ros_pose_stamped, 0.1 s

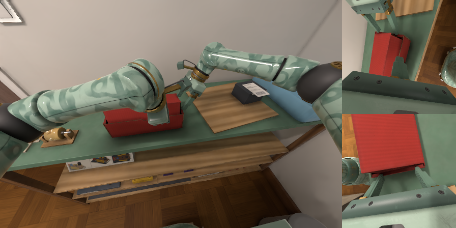R 587 -133 103, 0 47 -89, 100 1 0, 84. L 475 -43 160, 50 -27 -82, -86 -1 -52, 0. Base. Head -10 46. Camera 181 -14 449, 69 -12 -72, -17 -99 0
right_pose: {position: {x: 0.5874, y: -0.1327, z: 0.1032}, orientation: {x: -0.682, y: -0.691, z: -0.170, w: 0.169}}
right_gripper: {position: 0.0841}
left_pose: {position: {x: 0.4753, y: -0.0434, z: 0.1598}, orientation: {x: -0.654, y: 0.696, z: -0.283, w: 0.093}}
left_gripper: {position: 0.0000}
base: {forward: 0.0000, left: 0.0000, turn_left: 0.000}
head: {pan: -0.168, tilt: 0.801}

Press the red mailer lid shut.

right_pose: {position: {x: 0.5867, y: -0.1326, z: 0.0961}, orientation: {x: -0.683, y: -0.691, z: -0.165, w: 0.166}}
right_gripper: {position: 0.0849}
left_pose: {position: {x: 0.4948, y: -0.0448, z: 0.1848}, orientation: {x: -0.668, y: 0.695, z: -0.245, w: 0.106}}
base: {forward: -0.0002, left: 0.0002, turn_left: 0.000}
